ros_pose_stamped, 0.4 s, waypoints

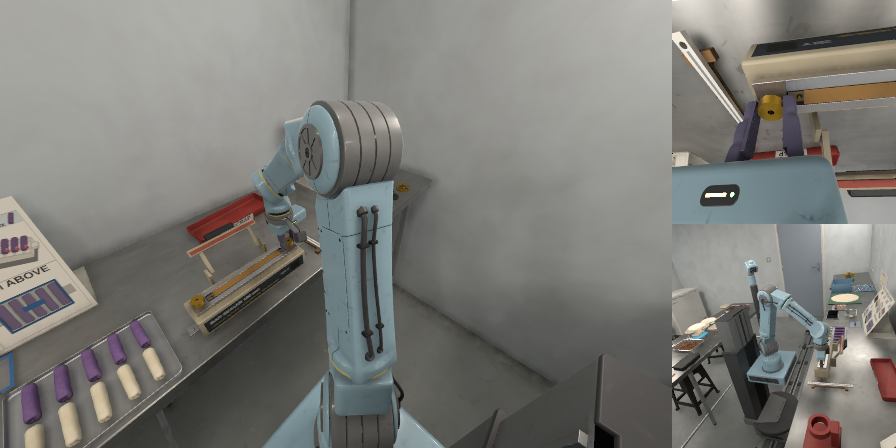R 445 -151 84, 0 0 -100, -11 99 0, 26. Base. Camera -2 121 551, 53 -58 -62, -74 -68 0
pose: {position: {x: 0.4452, y: -0.1508, z: 0.0837}, orientation: {x: -0.058, y: 0.998, z: 0.000, w: 0.001}}
gripper: {position: 0.0264}
base: {forward: 0.0000, left: 0.0000, turn_left: 0.000}

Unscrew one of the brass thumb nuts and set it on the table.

pose: {position: {x: 0.4361, y: -0.1550, z: 0.0828}, orientation: {x: -0.452, y: 0.892, z: 0.001, w: 0.001}}
gripper: {position: 0.0005}
